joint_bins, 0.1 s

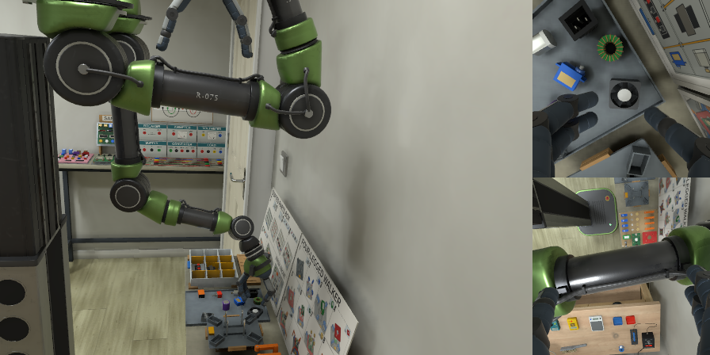R joints -4 76 129 -3 115 2, 274 -203 1619, 0 0 -100, 100 0 0, 126, tips 0 -75 146, 12 74 147, -12 74 147. L joints -4 -4 82 30 -48 131, 473 153 861, -1 0 -100, 78 -63 -1, 47, tips 0 33 145, 12 -31 146, -12 -31 146. Torso joints 829. Base. Camera 235 -981 1625, 20 93 -30, 98 -18 8

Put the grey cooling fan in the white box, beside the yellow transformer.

128 128 128 128 128 128 255 128 128 128 128 128 128 128 128 128 128 128 128 128 128 128 95 128 128 128 128 128 128 128 128 128 128 128 128 128
